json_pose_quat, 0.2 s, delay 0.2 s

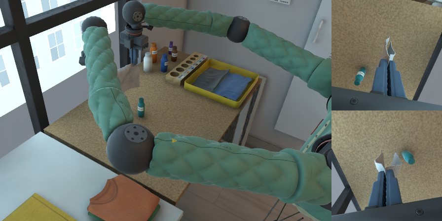R 905 13 1018, 0 1 -100, -100 0 0, 2. L 912 224 1019, 0 0 -100, 100 -2 0, 2. Base. Camera 225 941 1661, 38 -69 -62, -85 -52 6
{"right": {"position": [0.905, 0.013, 1.018], "rotation": [0.001, -0.706, 0.708, 0.003], "gripper": 0.002}, "left": {"position": [0.912, 0.224, 1.019], "rotation": [0.000, -0.715, -0.699, 0.000], "gripper": 0.002}, "base": [0.000, 0.000, 0.000]}

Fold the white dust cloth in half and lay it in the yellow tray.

{"right": {"position": [0.886, -0.062, 1.019], "rotation": [-0.002, -0.717, 0.697, 0.000], "gripper": 0.000}, "left": {"position": [0.891, 0.151, 1.020], "rotation": [0.003, -0.713, -0.702, 0.003], "gripper": 0.000}}
